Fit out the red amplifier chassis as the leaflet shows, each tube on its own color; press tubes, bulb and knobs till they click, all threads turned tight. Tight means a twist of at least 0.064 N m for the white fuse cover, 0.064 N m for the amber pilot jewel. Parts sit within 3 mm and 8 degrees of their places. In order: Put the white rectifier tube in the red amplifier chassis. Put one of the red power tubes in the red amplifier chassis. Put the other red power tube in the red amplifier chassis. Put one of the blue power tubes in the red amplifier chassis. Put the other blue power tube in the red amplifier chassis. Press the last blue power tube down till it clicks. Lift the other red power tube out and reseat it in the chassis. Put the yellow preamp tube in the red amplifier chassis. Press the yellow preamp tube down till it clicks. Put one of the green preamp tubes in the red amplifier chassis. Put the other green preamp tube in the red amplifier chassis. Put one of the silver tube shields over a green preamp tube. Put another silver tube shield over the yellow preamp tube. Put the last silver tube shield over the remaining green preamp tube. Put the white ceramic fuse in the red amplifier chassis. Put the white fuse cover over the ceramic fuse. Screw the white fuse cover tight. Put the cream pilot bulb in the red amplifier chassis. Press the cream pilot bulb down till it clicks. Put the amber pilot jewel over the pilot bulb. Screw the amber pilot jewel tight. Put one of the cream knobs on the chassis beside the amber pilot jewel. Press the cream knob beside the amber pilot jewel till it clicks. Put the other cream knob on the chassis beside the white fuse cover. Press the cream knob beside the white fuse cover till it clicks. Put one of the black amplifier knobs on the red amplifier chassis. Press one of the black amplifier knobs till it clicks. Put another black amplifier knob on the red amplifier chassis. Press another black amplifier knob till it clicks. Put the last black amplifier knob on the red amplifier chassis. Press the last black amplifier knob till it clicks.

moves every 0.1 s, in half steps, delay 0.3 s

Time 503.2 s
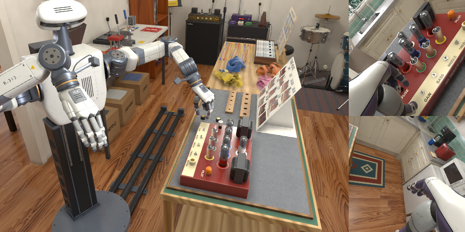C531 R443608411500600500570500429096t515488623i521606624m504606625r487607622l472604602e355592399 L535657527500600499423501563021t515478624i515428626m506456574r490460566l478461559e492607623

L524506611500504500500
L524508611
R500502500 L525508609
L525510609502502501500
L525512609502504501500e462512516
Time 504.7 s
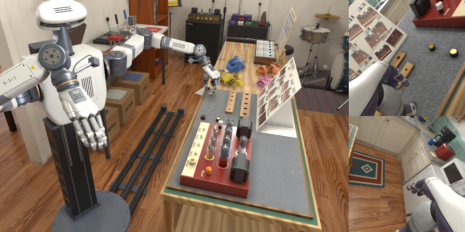C531 R443608411500600500570500429096t515488623i521606624m504606625r487607622l472604602e355592399 L554666609500600499427500569021t515478624i515428626m506456574r490460566l478461559e459605642

L515546560503502499500
L509542539
L503530520
L501514509
hold
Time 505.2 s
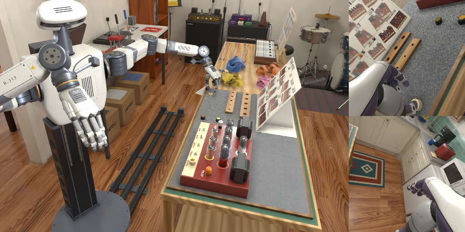C531 R444608411500600500570500429096t515488623i521606624m504606625r487607622l472604602e355593399 L559676632500600499429501570021t515478624i515428626m506456574r490460566l478461559e466613640

L500500500500502500500
hold
hold
L496510501502498501500
L492518499
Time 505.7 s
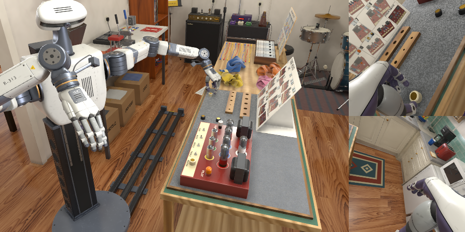C531 R443608411500600500570500429096t515488623i521606624m504606625r487607622l472604602e355592399 L560680634500600499430501571021t515478624i515428626m506456574r490460566l478461559e467615639

L493520502
L497516501
L500512500
hold
L500500500
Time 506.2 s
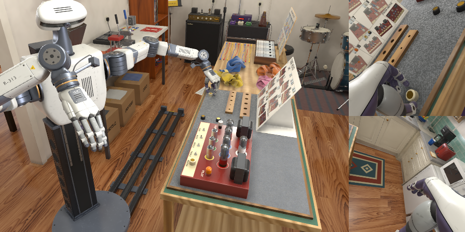C531 R443608411500600500570500429096t515488623i521606624m504606625r487607622l472604602e355592399 L559683634500600500429500571021t515478624i515428626m506456574r490460566l478461559e467615639

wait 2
Lt500496500i500507499
L501500503
Lt500496500i500506500
Lt500497500i500504500
Lt500497500i500504500
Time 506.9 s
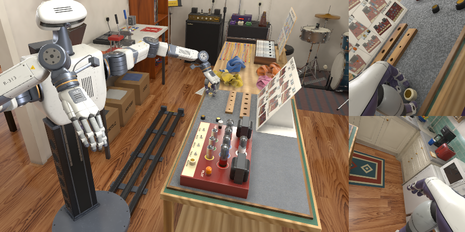C531 R443608411500600500570500429096t515488623i521606624m504606625r487607622l472604602e355592399 L559684634500600500429500571019t515477624i515430626m506456574r490460566l478461559e467616639

Lt500497500i501506500
Lt500498500i501504499
Lt500494498i501508497m500500498r500499498l501500499
Lt501489497i501511496m500500497r500500497l501500497
Lt501488497m500500497r500500497
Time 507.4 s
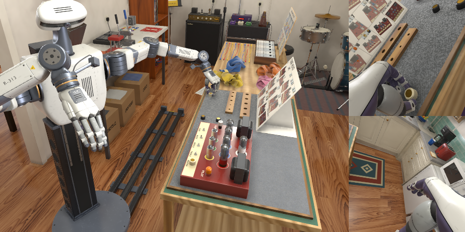C531 R443608411500600500570500429096t515488623i521606624m504606625r487607622l472604602e355592399 L559684635500600500429500571012t515473624i515436626m506456574r490460566l478461559e467616639

Lt501488497m500500497r500500497l501500497
L500496500m500500497r500500497
L499476497m500500497r500500497l500500498
L497454490
L493438466500498500500m500500497r500500497l500500498
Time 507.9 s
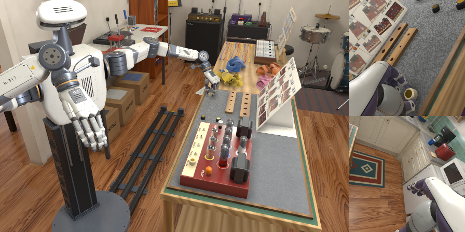C531 R444608411500600500570500429096t515488623i521606624m504606625r487607622l472604602e355592399 L559684635500600500429500571011t515473624i515438625m506456570r490460562l479461556e467616639

L488434438500496500500
L483440416500496500500m500500497r500499498l500499498
L482452407500496500500
L481462398498496499500m500500497r500499499l500499499
L482468396498496499500
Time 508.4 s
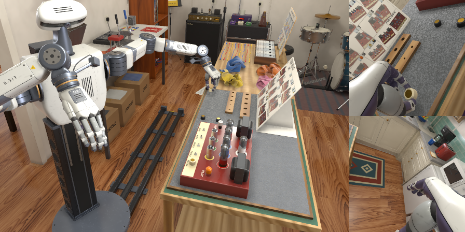C531 R443608411500600500570500429096t515488623i521606624m504606625r487607622l472604602e355592399 L557672626500600500428500569011t515473624i515438625m506456566r490460558l479461553e463611641

L481474393497496501500m500499498r499499499l500499499
L479478391497496501500
L479482393498496499500
L479484393500496500500r500499499
L479486391500496500500
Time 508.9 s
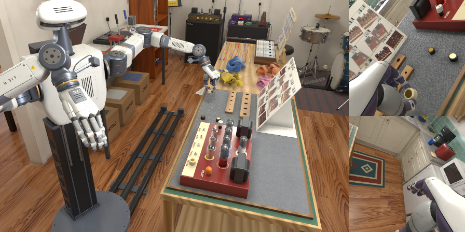C531 R443608411500600500570500429096t515488623i521606624m504606625r487607622l472604602e355592399 L552663600500600500426500567011t515473624i515438625m506455562r490459557l478459551e459602642

L481488391497496501500
L479490391497496501500
L479494393497496501500e545502482
L479496391498496499500e552514478
L479496391498496499500
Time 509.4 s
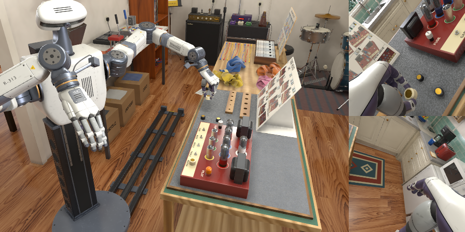C531 R443608411500600500570500429096t515488623i521606624m504606625r487607622l472604602e355592399 L547659573500600499423500564011t515473624i515438625m506455562r490458556l478459551e464596639

L479498391500496500500
L479500391499494502500
L481504391
L480508395500494500500
L482512402
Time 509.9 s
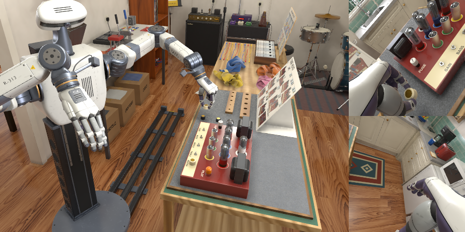C531 R443608411500600500570500429096t515488623i521606624m504606625r487607622l472604602e355592399 L541658545500600499421500562011t515473624i515438625m506455562r490458556l478459551e478599632

L485516418498496499500
L490526450
L495532479500498500500
L499524497
hold
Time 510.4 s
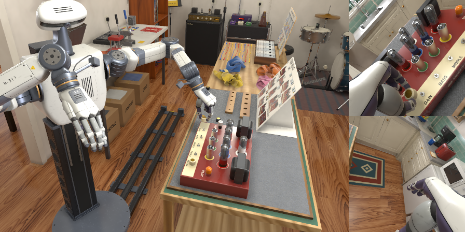C531 R444608411500600500570500429096t515488623i521606624m504606625r487607622l472604602e355592399 L537661522499600498419501558011t515473624i515438625m506455562r490458556l478459551e496610619

hold
hold
hold
L503502499501500503500
L505502498505500504500t502488497i501509498r500499500
L506504496504500506500
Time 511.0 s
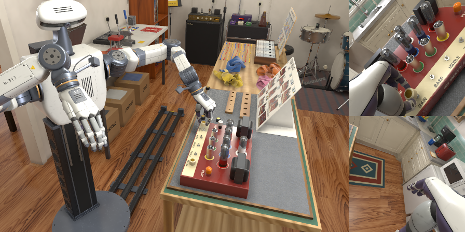C531 R444608411500600500570500429096t515488623i521606624m504606625r487607622l472604602e355592399 L537665521499600499418500558011t515473624i515438625m506455562r490458556l478459551e498612617

L506504496504500506500
L503504499
L500504500502500501500
L500506500
L500510500
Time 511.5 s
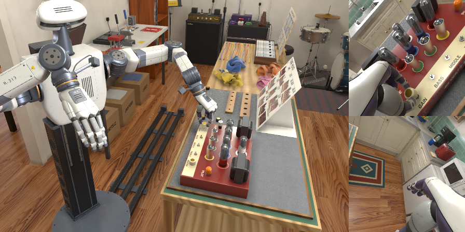C531 R444608411500600500570500429096t515488623i521606624m504606625r487607622l472604602e355592399 L538666520495600502418495558011t516472624i515437626m506455562r490457556l478459551e499613615

L500512500
L500512500
L500512500t501490498i502511497
L500512500
L500500500
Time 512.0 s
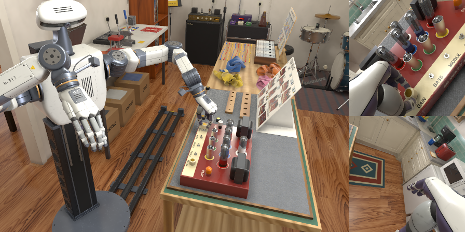C531 R444608411500600500570500429096t515488623i521606624m504606625r487607622l472604602e355592399 L538668520495600502418495558011t516472624i515437626m506455562r490457556l478459551e500613614

hold
hold
hold
hold
hold
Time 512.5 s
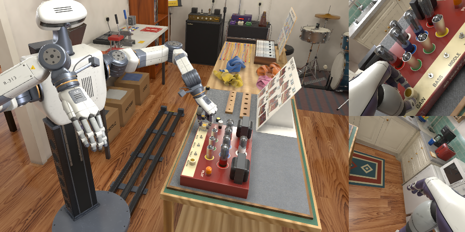C531 R444608411500600500570500429096t515488623i521606624m504606625r487607622l472604602e355592399 L538669520495600502418495558010t516471624i516437626m506455562r490457556l478459551e500614614

hold
L500498500
L500496500
L499496502496500499500
L498498506491500497500
L495500507491500497500
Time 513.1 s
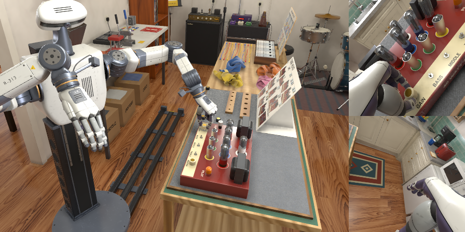C531 R444608411500600500570500429096t515488623i521606624m504606625r487607622l472604602e355592399 L538668520496600502418495558010t516471624i516437626m506455562r490457556l478459551e500614614

L497502503
L500504500
hold
L501504498
L500504500
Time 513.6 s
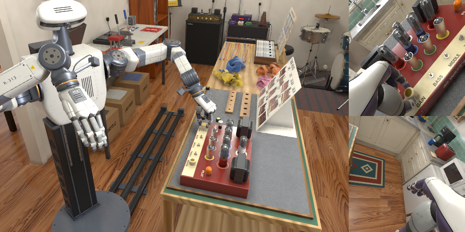C531 R443608411500600500570500429096t515488623i521606624m504606625r487607622l472604602e355592399 L537668521497600497418500558010t516471624i516437626m506455562r490457556l478459551e498612617

L500504500
L500504500
L500506500
L500510500
L500512500
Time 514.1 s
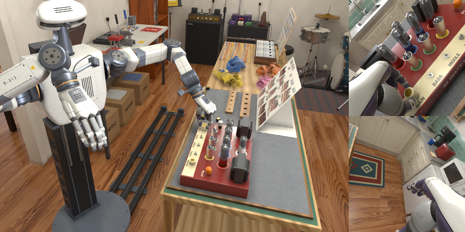C531 R443608411500600500570500429096t515488623i521606624m504606625r487607622l472604602e355592399 L537669521497600497418499558010t516471624i516437626m506455562r490457556l478459551e498612617

L500512500
L500508500
L500500500
hold
hold
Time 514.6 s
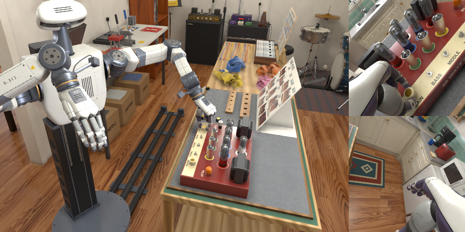C531 R443608411500600500570500429096t515488623i521606624m504606625r487607622l472604602e355592399 L537671520498600497418500558010t516471624i516438626m506455562r490457556l478459551e498612617

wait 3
Lt500490497i501510497
Lt500495499i500505499
Lt500501500i500499500
Lt500502500i500498500
Lt500504500i500496500
